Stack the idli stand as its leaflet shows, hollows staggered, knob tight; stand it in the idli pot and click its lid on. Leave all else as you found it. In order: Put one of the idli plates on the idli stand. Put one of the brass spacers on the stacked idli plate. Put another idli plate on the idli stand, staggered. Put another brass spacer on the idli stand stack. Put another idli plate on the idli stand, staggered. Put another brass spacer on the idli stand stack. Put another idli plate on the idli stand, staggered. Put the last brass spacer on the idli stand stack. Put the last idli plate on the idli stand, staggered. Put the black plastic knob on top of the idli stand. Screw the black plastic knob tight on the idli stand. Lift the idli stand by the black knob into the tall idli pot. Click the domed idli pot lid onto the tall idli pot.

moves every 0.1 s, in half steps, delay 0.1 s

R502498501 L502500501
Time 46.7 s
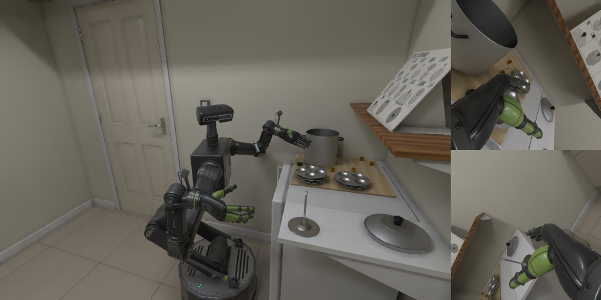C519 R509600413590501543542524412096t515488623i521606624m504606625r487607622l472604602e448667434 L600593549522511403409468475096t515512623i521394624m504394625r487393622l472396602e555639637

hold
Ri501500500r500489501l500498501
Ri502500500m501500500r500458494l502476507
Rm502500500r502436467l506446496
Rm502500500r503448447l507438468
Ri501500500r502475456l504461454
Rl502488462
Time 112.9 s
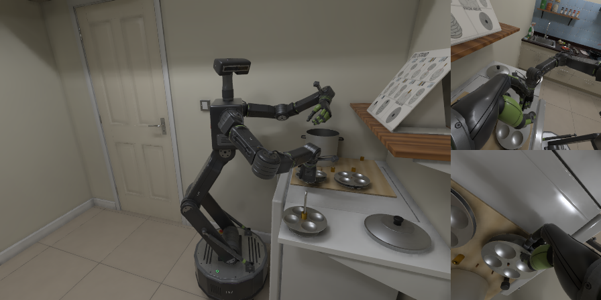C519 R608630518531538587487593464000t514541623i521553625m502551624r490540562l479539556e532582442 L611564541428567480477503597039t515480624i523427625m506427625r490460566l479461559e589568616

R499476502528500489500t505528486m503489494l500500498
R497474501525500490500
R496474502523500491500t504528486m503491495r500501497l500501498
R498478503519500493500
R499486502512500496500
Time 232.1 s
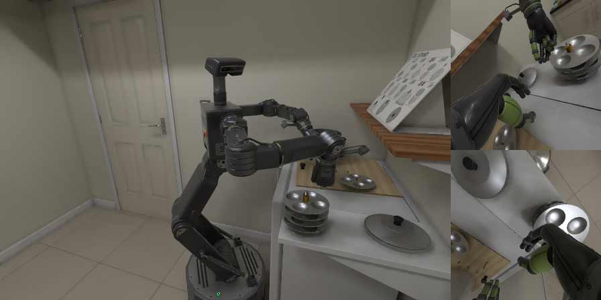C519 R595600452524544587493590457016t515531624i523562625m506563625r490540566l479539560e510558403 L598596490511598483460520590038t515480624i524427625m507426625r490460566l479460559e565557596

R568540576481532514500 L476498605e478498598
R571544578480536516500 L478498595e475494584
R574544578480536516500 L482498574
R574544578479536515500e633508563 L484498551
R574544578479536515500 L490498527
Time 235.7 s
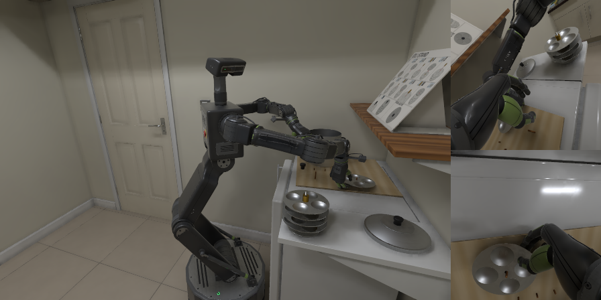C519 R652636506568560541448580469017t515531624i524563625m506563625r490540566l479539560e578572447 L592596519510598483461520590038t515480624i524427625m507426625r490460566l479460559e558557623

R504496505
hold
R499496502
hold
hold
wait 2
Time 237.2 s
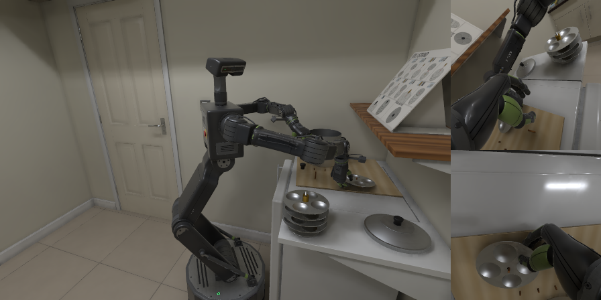C519 R653636508570557543451582471009t515536624i524558626m506562625r490540566l479539560e578572447 L592596519510598483461520590038t515480624i524427625m507426625r490460566l479460559e558557623

R494502498t500504500
R496500500499500497500t499504500
R496496500502500494500i500498500m500501501
R497492501508502488500t500506497i499494498m500498499r500500499l500500499
R498490499513502480500t502516493i498489496m499492497r500500497l501500498
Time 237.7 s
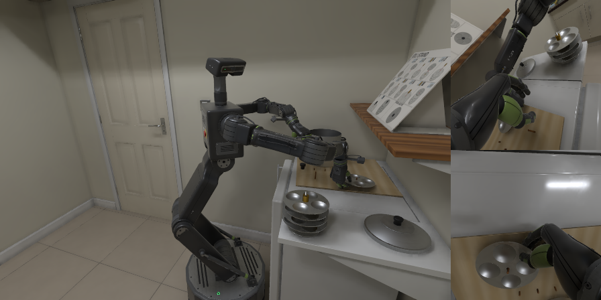C519 R653636507572554543453584472004t515541624i524559626m506561625r490540566l479539560e577572445 L592596519510598483461520590038t515480624i524427625m507426625r490460566l479460559e558557623

R497486501514500474500t504525487i497485494m499487494l501500497
R497480501515500472500t504525487i497485493r500500497
R497478501515500472500m500490495r500500497l501500497
R497476501515500472500t503523488i497485493r500500497e478504472
R496474502516500475500i498486494r500500497l501501498
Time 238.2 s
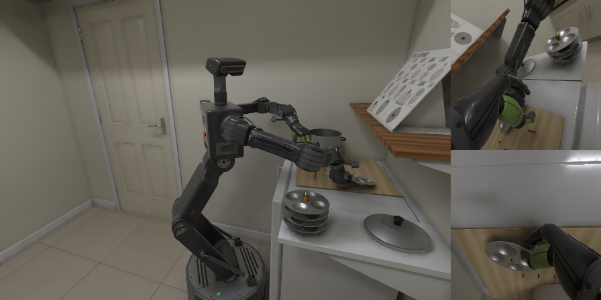C519 R653631507582529549475596485000t515545622i523556625m506557623r490540562l479539556e571574437 L592596519510598483461520590038t515480624i524427625m507426625r490460566l479460559e558557623

R496472502516500475500r500500497l500500498
R497474501512500477500
R498474499509500482500t504525487i497487495r500501497l500500498
R499482502
R498492503502500497500
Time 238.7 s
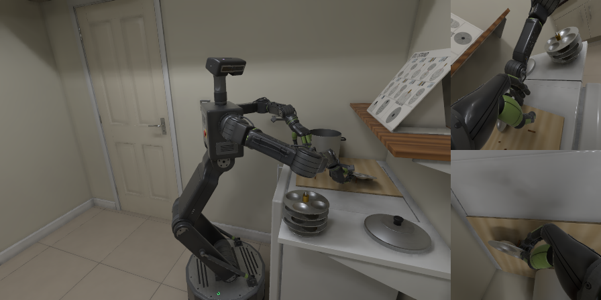C519 R653624507586507551494600496000t515544623i524555625m507557623r490540558l479539553e565576431 L592596519510598483461520590038t515480624i524427625m507426625r490460566l479460559e558557623

Rr499501499l500501499
hold
R494494501 L496494502
R484478499501494498500r500501499l500501499 L494478506
R472456499501486498500 L494460510
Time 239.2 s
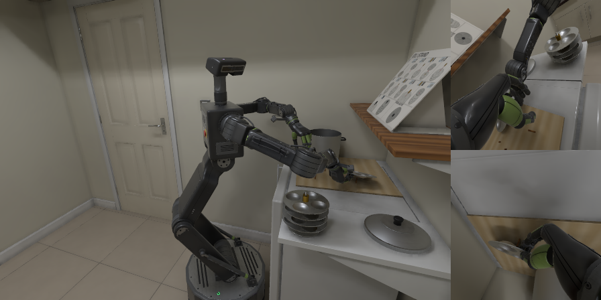C519 R653624508586507551494600497000t515544623i524555625m507557623r490541557l479540552e565577430 L592596519510598483461520590038t515480624i524427625m507426625r490460566l479460559e558557623

R461436499500480500500 L492454512
R452422501500476500500 L492460512
R450416501500472500500e470448465 L495476508
R448414503500472500500 L496490502
R451418502500474500500
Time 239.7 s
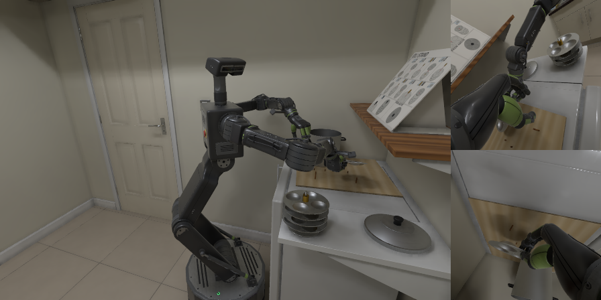C519 R640605507573507568495600495000t515544623i524555625m507557623r490542556l478541551e558566422 L591587521511598483461520590038t515480624i524427625m507426625r490460566l479460559e557552625

R456428503500476500500
R466442502501480498500
R475458503501486498500
R486476503
hold
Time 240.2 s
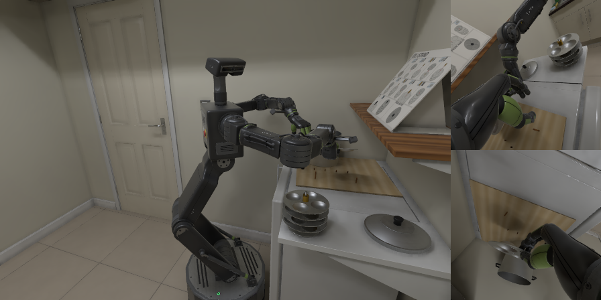C519 R631590507561507579496600494000t515544623i524555625m507557623r490542556l478541551e551560416 L591587521510598483461520590038t515480624i524427625m507426625r490460566l479460559e557552625

hold
hold
hold
B499499496
B497494485
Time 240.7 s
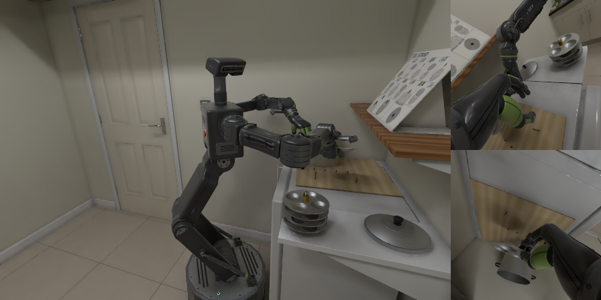C519 R631590507561507579496600494000t515544623i524555625m507557623r490542556l478541551e551560416 L591587521510598483461520590038t515480624i524427625m507426625r490460566l479460559e557552625

L497498501 B494488469
B490482454
B487477442
R494496494503498499500 B485474434
B485474431
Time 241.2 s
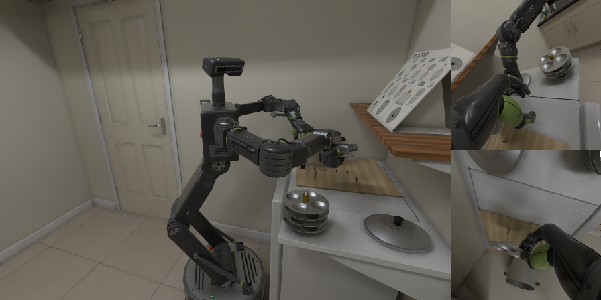C519 R621590476572507569495600495000t515544623i524555625m507557623r490542556l478541551e532560400 L585587496507598481475520595038t515480624i524427625m507426625r490460566l479460559e566552607

R496496502500500500500 B485475433
B486477438
B489480448
B492485462
B495491477
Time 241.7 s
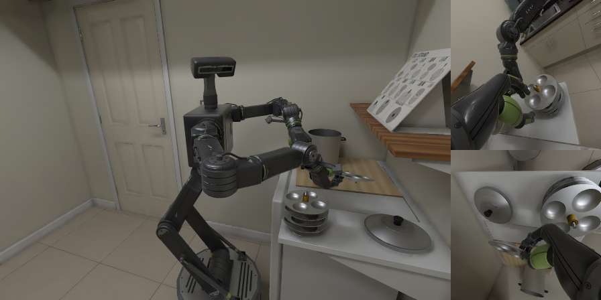C519 R600590436585507552494600497000t515544623i524555625m507557623r490542556l478541551e494560380 L569587463504598480496520598038t515480624i524427625m507426625r490460566l479460559e575552572

B499496489
R501498506 B502495487
B503488474
B504480457
B505474443
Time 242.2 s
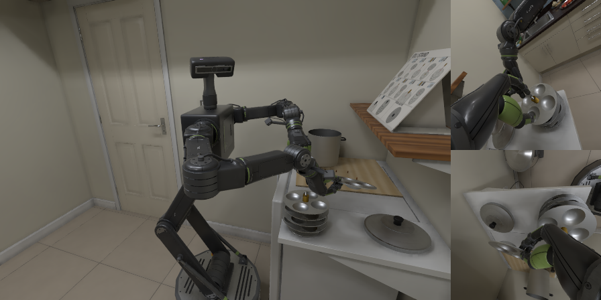C519 R592590421590507544494600496000t515544623i524555625m507557623r490542556l478541551e482560374 L564587451501598479505521598038t515480624i524427625m507426625r490460566l479460559e578553560

B506471435
B506469432
B505469433
R501494510 B505472438
B504477447
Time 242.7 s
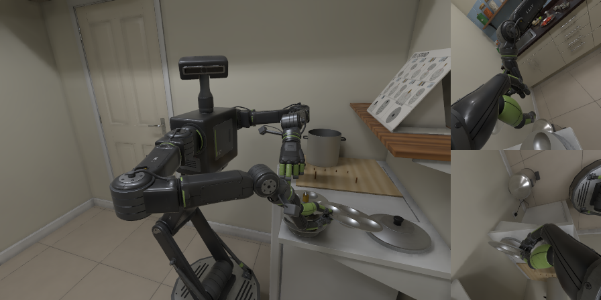C519 R567590380597507523493600499000t515544623i524555625m507557623r490542556l478541551e447560361 L546587416497598480527520594038t515480624i524427625m507426625r490460566l479460559e585552518

B503483461
B502490477
hold
hold
hold
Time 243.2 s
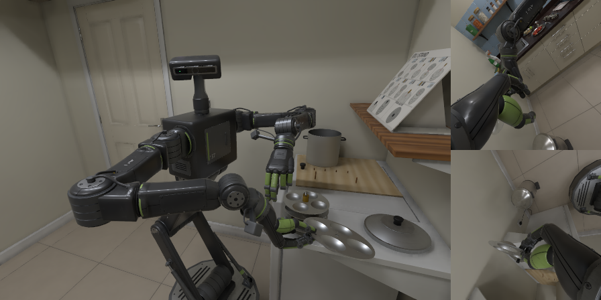C519 R549590362599507511493600499000t515544623i524555625m507557623r490542556l478541551e429560357 L533587400495598481539520590038t515480624i524427625m507426625r490460566l479460559e585552497

hold
hold
hold
hold
hold
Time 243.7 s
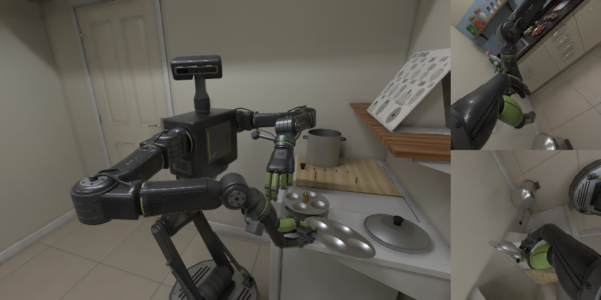C519 R550590362599507511493600499000t515544623i524555625m507557623r490542556l478541551e429560358 L533587400494598481538520590038t515480624i524427625m507426625r490460566l479460559e585552496

hold
hold
L516498515500496500500t500508500i500492500m500492500
L537496528502492501500
L558496544502486501500
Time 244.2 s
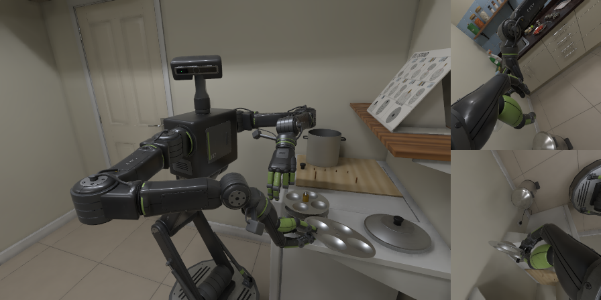C519 R550590362599507511493600499000t515544623i524555625m507557623r490542556l478541551e429560358 L536587402495598481536520591045t515483624i524423625m507423625r490460566l479460559e585552498

L573498556502482501500
L585498571503480502500
L592500582504478500500e512500600
L591502588504476500500e505496608
R498496506500498500500 L586504592506476502500
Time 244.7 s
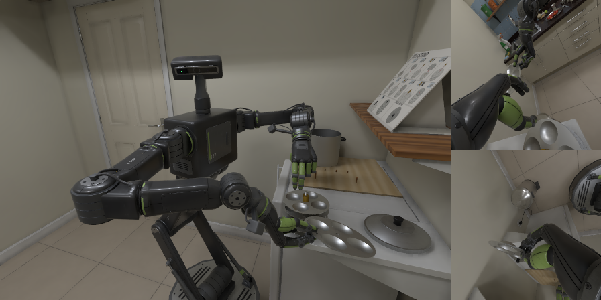C519 R550590363599507511493600499000t515544623i524555625m507557623r490542556l478541551e429560358 L558587420497598482519518597054t515488624i524419625m507418625r490460566l479460559e590554520

R504496531501490498500 L583506597506476502500
R514494561504480498500 L579510603503476502500
R519494586507470497500t505525488m498490495r500501500l500501500 L576512605503476502500
R521494598507464497500 L572514607506476502500
R522496604508462495500 L566516608506476502500e458506596
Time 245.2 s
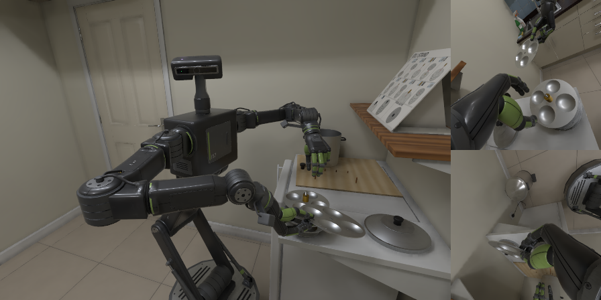C519 R553589377596505528494600501000t515544623i524555625m506557623r490543556l478542551e432561357 L580590447499599485496515599054t515488624i524419625m507418625r490460566l479460559e586556550

R522498607509460496500 L561518610504476500500e449502595
R523498609508460498500 L556520614504476500500
R522498607508460498500 L551522613506476502500
R523498602508462498500 L548524615505476503500
R523498595508466498500e571514505 L545526616503476502500
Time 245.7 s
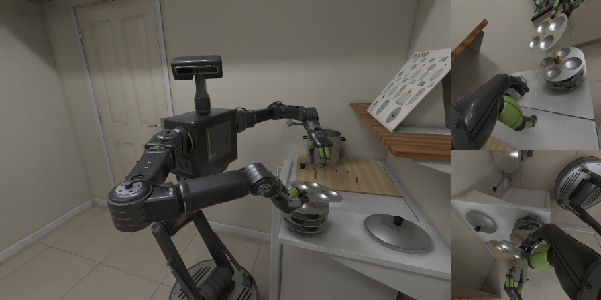C519 R559589408579501561494600506000t515544623i524555625m505557623r490543556l478542551e447565355 L597596477501599489473510596054t515488624i524419625m507418625r490460566l479460559e571558576

R518498580506472499500e562508506 L539528617504476500500
R511498561506478499500 L534530619506476502500
R503498533503488499500 L529532618506476502500
L526532616504476500500e435498539
L521534615504476500500e435502535
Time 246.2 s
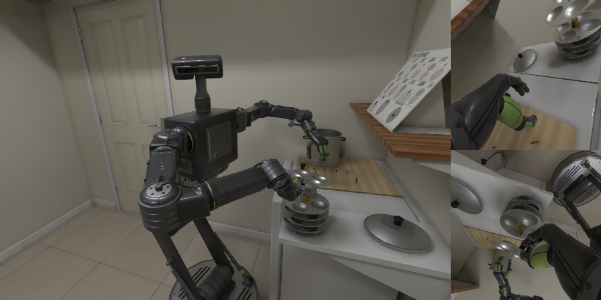C519 R562589425565498576493599509000t515544623i524555625m505557623r490543556l478542551e462568357 L608605510501600493452506587054t515488624i524419625m507418625r490460566l479460559e551558593

L518538618503476502500e440500528
L513542617503476502500e443498523
L509544617506476502500
Rt504525487 L504546614506478502500
L498544608504478500500
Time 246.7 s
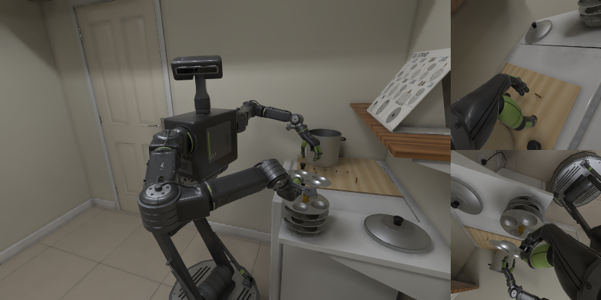C519 R562589424566498575493599509000t515544623i524555625m505557623r490543556l478542551e462568357 L613617543500600497433503574054t515488624i524419625m507418625r490460566l479460559e535557600

L494540591504480500500
L492534573504484500500
L491526551503490499500
L493518533502492501500
L496508517
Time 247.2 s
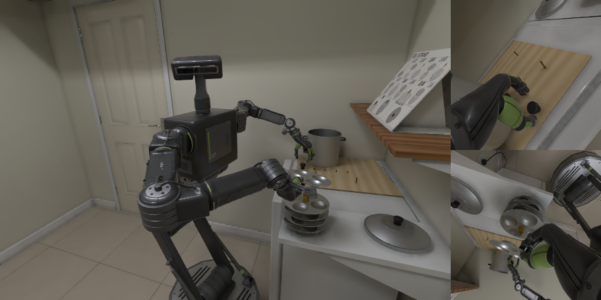C519 R562589424566498575493599509000t515544623i524555625m505557623r490543556l478542551e461568357 L612627563500600500423500563054t515488624i524419625m507418625r490460566l479460559e526557602

hold
hold
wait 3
R495498497 L497496498
L496496495
hold
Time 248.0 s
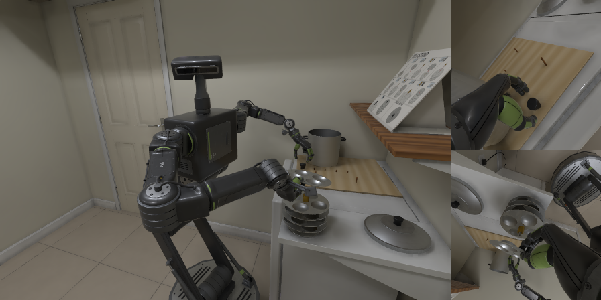C519 R562589424566498575493599509000t515544623i524555625m505557623r490543556l478542551e461568357 L611628565500600500422500563054t515488624i524419625m507418625r490460566l479460559e526557602

hold
R498498499
R498500499501498498500
R497516493502496497500t503525487
R498538485504492493500
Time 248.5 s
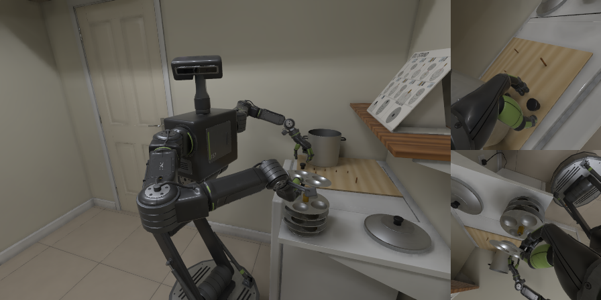C519 R562590424565498576493599509000t515544623i524555625m505557623r490543556l478542551e461568357 L611628564500600500422500563054t515488624i524419625m507418625r490460566l479460559e526557602

R499544483504492490500
R499538487504494490500
R498530492503496495500
R498526496501498498500
R497518501
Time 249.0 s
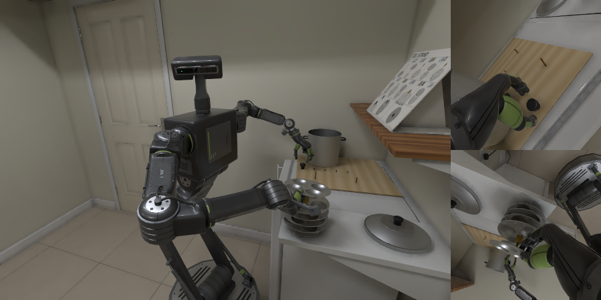C519 R562600421560492579498599511000t515544623i524555625m505557623r490543556l478542551e459576358 L611627564500600500422500563054t515488624i524419625m507418625r490460566l479460559e526557602

R497512501
R497508498
R498506496
R498504496
R497502498
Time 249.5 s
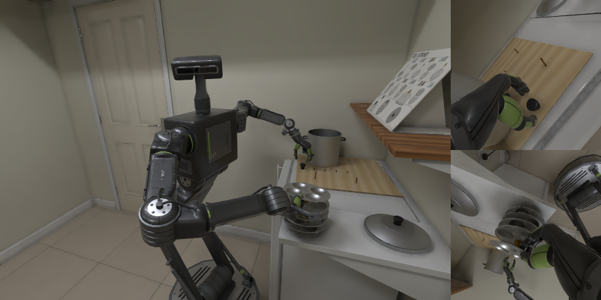C519 R562604420560492580498599511000t515544623i524555625m505557623r490543556l478542551e459578359 L611628564500600500422500563054t515488624i524419625m507418625r490460566l479460559e526557602

R497504498
R498504499
R497502501
R497500501
hold
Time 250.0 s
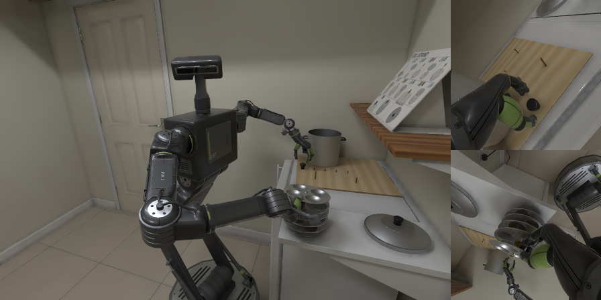C519 R562605420560492580498599511000t515544623i524555625m505557623r490543556l478542551e459579359 L611628564500600500422500563054t515488624i524419625m507418625r490460566l479460559e526557602

Rt503525487i496486494m501491496
hold
R497502501499500502500
R499508502498500503500
R499506502
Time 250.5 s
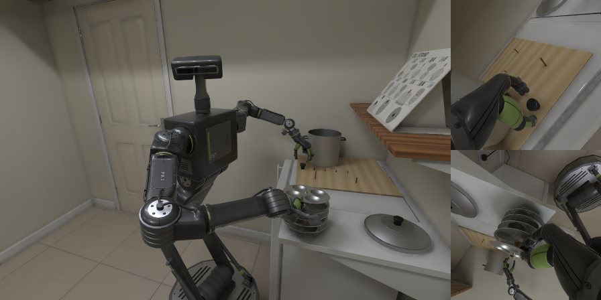C519 R562606420560493580498599510000t514544623i522555625m507557623r490543556l478542551e459579359 L611628564500600500422500563054t515488624i524419625m507418625r490460566l479460559e526557602

hold
hold
L504510500e507512500
L511524502
L509526501
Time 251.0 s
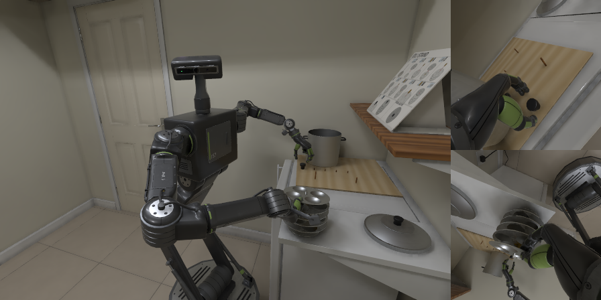C519 R562607420560494580497599510000t514544623i522555625m507557623r490543556l478542551e460579359 L611628564500600500422500562054t515488624i524419625m507418625r490460566l479460559e526558602

L503522499
L498518499
L497516498
hold
L497500501
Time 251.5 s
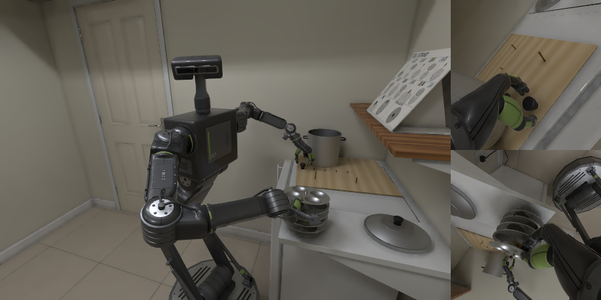C519 R562607421560494580497599510000t514544623i522555625m507557623r490543556l478542551e460579359 L613635564499600500422500562054t515488624i524419625m507418625r490460566l479460559e529559601

hold
hold
Lt500493500i500506500m500506500
Ri499487495 Lt500487500i500512500m500512500
Li500512500m500512500
Lt500490500i500510500m500511500
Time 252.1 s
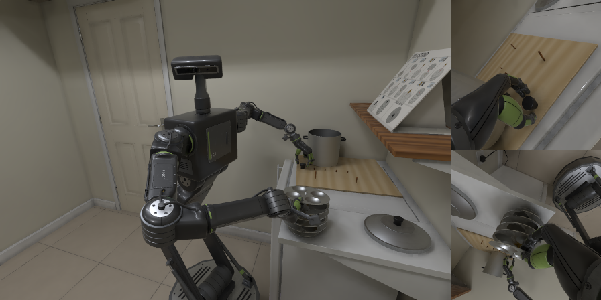C519 R562607421560494580497599510000t514544623i522555625m507557623r490543556l478542551e460579359 L613636565500600500422500562038t515479624i524427625m507426625r490460566l479460559e529559601

Lt501494499i500502500m499503499
Lt502484495i499507498m499507497r500500497l500500498
Lt503473490i498512496m499512494
Lt502473490i498515496m500513495l501500497
L498494499t502474491i498516496m500514495r500500497
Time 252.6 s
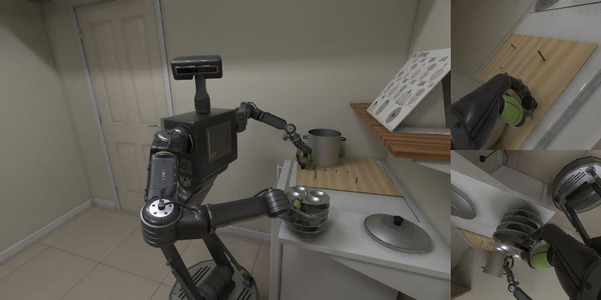C519 R562607421560494580497599510000t514544623i523554625m507557623r490543556l478542551e460579359 L613636565499600500422500562025t516472623i523431625m506432624r490460563l478460557e529559601

L498480499l501499498
L498466499r500500497l500500498
L498460499t502476492i498514496m500512496r500500497l500500498
L498464499t502479493i498512496m500511496l500500498
L497478501t501481494i499511497m500510497r499499497l500499498
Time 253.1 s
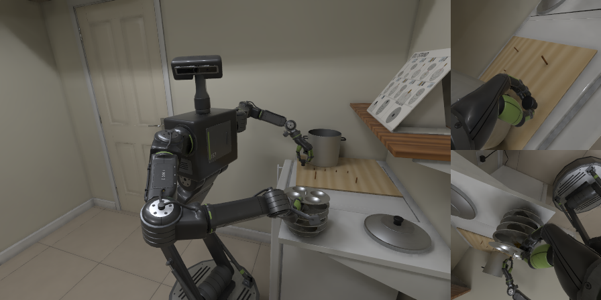C519 R562607421560494580497599510000t514544623i523554625m507557623r490543556l478542551e460579359 L613629564500600500422500563025t515472624i524432625m506433625r491460559l479460554e528558602

Lt501483495i499510497m500509497l500499498
Lm500508497l500499498
Lt501484496i498509498r500499499
Rt503519491i499491496m499492497 L499496494t501485496l500499499
Rt501507498i500497499m499497499 L502490475496500502500t501484496r500498499
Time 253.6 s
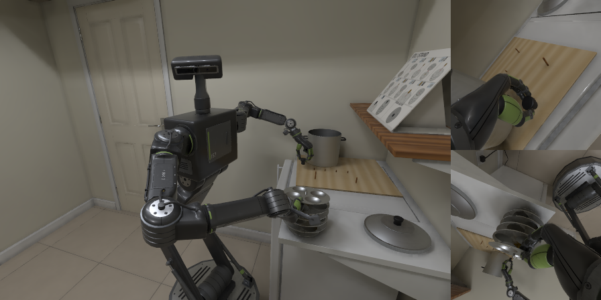C519 R562607421560494580497599510000t514544623i523554625m507557623r490543556l478542551e460579359 L613628565499600500422500562025t515473624i524433625m507433625r490459557l478459551e527558602

Rt500499500i500501500m500501500 L506484449493502507500
R498496499t500497500i500503500m500503500 L510476421490502512500
R498496496t500496499i499505500m501506500 L510468398488502516500
R494496491t501490500i500507500m500509501r500498503l501498502 L508460391489502517500
R488500485m500510502r500497504l500499503 L504456389491502518500i499508498m499507498
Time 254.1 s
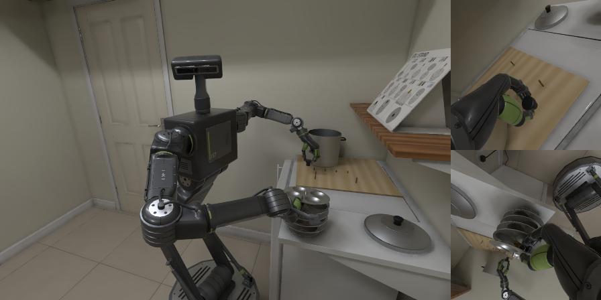C519 R562606420560494580497599510005t514540623i523558625m507560623r490543556l478542551e460579359 L615622545489599491423497564025t515473624i523433625m507433625r490457556l478458551e536557600

R475502472m499509502r500498506l501498506 L499454390494502517500
R462504459m499507502l500499503 L493452391494500517500
R447506457m499503501 L490450392496500517500
R432510462m500495500r500500502l500500502 L487448394499500516500t501486496m500506498
R410514462m500492499r500500502e413482499 L481448396499500516500
